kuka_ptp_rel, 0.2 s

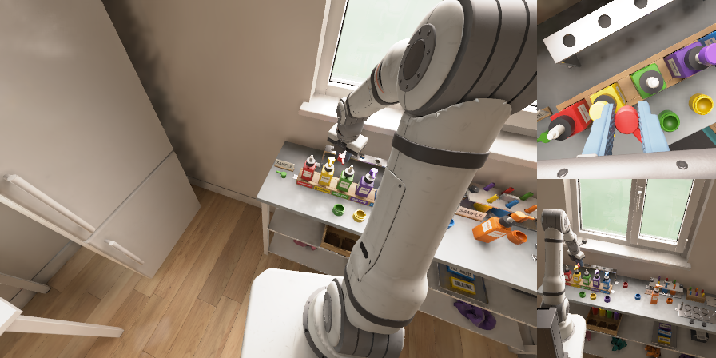R joints 1 19 117 -17 33 50, 557 -41 206, 20 -16 -97, -60 -80 1, 23. Torso joints 526. Base. Camera -1 159 750, 61 7 -79, 12 -99 0

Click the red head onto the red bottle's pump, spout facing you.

PTP_REL {A1 -6.26, A2 3.27, A3 -5.11, A4 -2.05, A5 5.03, A6 14.44}
GRIP(0.0)
